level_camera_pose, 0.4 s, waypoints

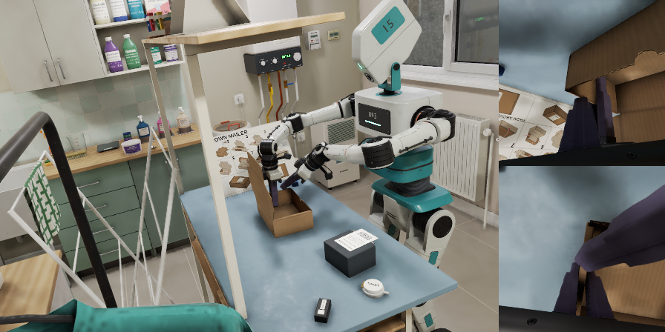R 0 746 1480, -1 100 6, 25 6 -97, 11. L 48 679 1485, -66 64 39, -37 17 -91, 0. Base. Camera 773, -5 36 93, 99 15 0
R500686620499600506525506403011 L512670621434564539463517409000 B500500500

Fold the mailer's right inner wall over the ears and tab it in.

R499689620498599510525510404004 L512678620434565539463518409000
